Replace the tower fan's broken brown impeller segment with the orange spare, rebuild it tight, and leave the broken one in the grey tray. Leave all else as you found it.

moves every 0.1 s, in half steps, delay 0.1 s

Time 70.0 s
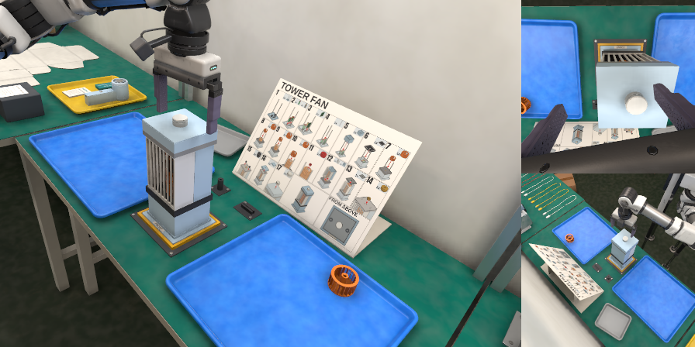C534 R474581405499600499415500553110e394548436

hold
R500496500
R500486500e500486500
R500472500e500470500
R500458500e500458500
R500450500e502454498
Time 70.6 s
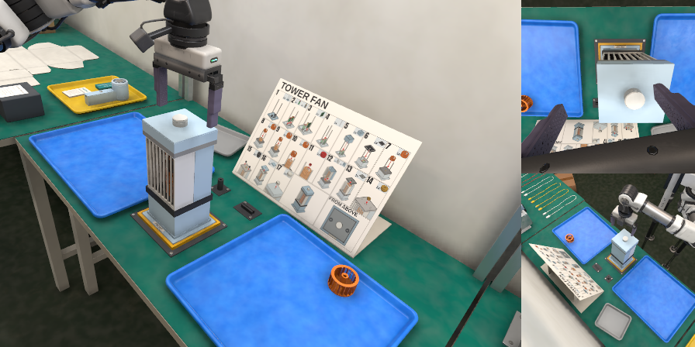C534 R475577405499600499415500553110e394545436

R500448500e502454498
R500454500e500456500
R500456500e500456500
R500458500e500456500
R500458500e500458500
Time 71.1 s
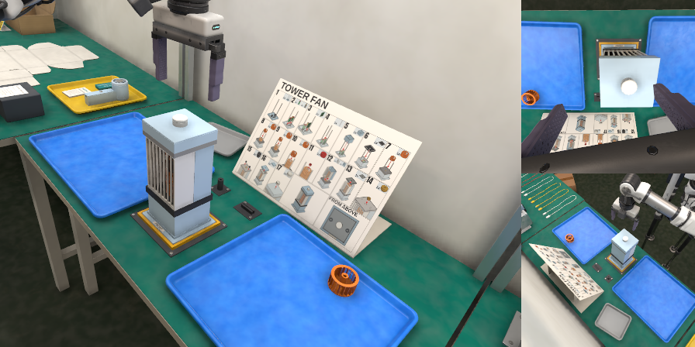C534 R474564405499600499415500553110e394533435

R500460500e500458500
R500458500e500458500
R500458500e500458500
R500458500e500458500
R500460500e500460500
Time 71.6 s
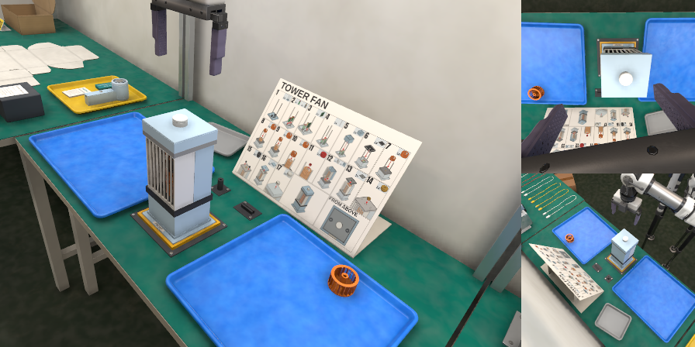C534 R474553405499600499415500553110e394521435

R500466500e500462502
R500478500e499470504
hold
hold
R500500500
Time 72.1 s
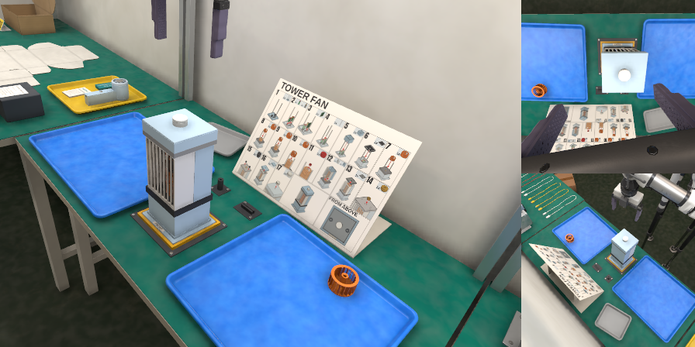C534 R474547405499600499415500553110e393513436

hold
hold
B501499500
B507494500
B516485500
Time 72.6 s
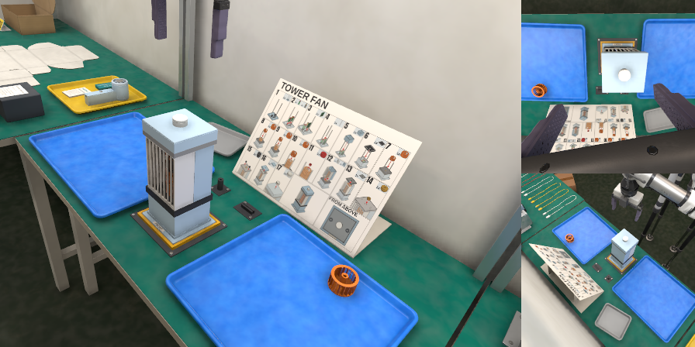C534 R475547405500600499415500553110e394513436

B527475500
B534468500
B538464500
B538464500
B536467500
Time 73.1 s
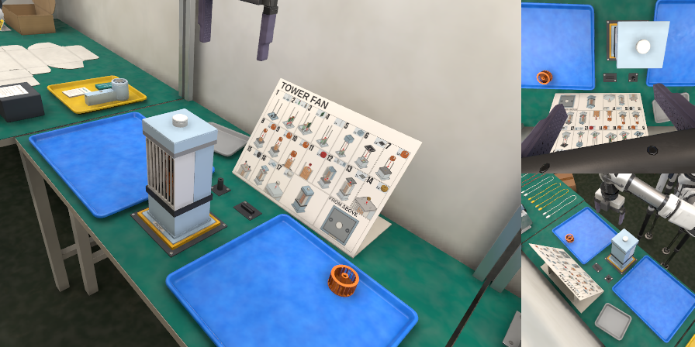C534 R496547411499600499415500553110e412513441

B530473500
B521481500
B510491500
hold
hold
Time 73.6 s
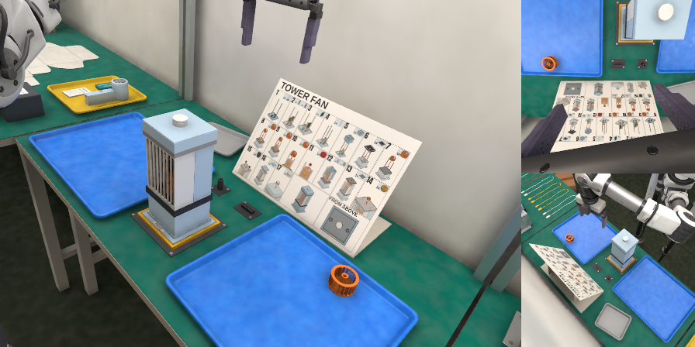C534 R511547415499600499415500553110e430513446

hold
hold
hold
hold
R480516499500486500500
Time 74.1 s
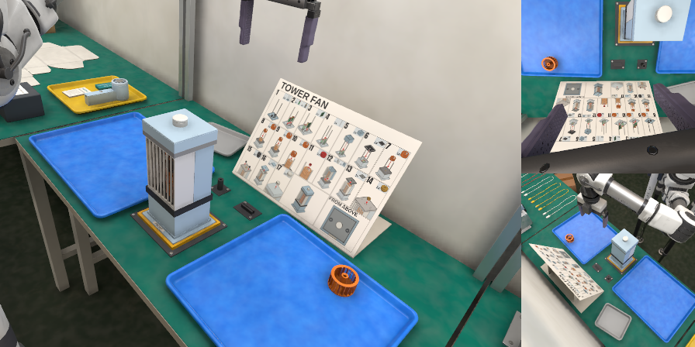C534 R510547415499600499415500553110e429513446

R458534500500468500500
R437548501500442500500
R425556499500418500500
R421560497500404500500
R419562499500402500500e416516508
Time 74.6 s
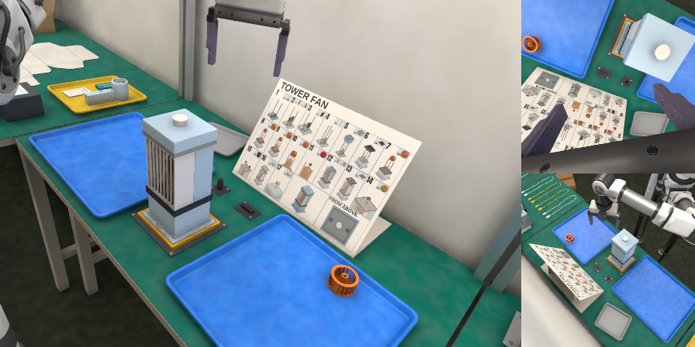C534 R496557415500600500400500507110e416514448

R421562499500402498500e416522506
R423562499500406498500e418526504
R425556499500424500500e428534502
R433548499498448500500e435534499
R452536501498472500500e449520495
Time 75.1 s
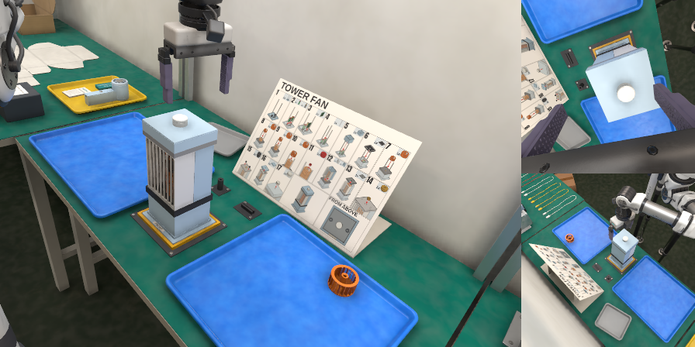C534 R476573414501600500424501435110e395519449

R468524501e467512495
R484514498
R492508499
hold
hold
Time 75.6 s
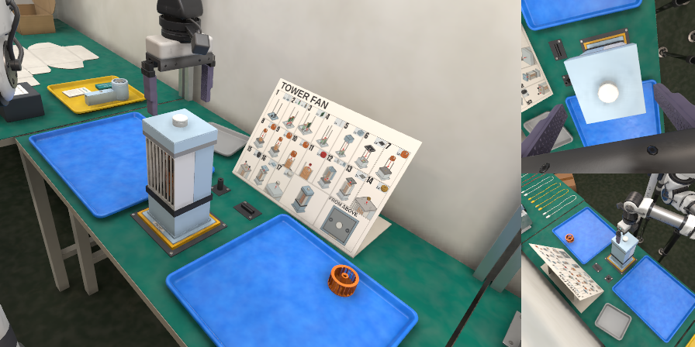C534 R470578414501600500430500429110e386523448

hold
R500520502
R498542502
R500556502
R500558500
R500546500
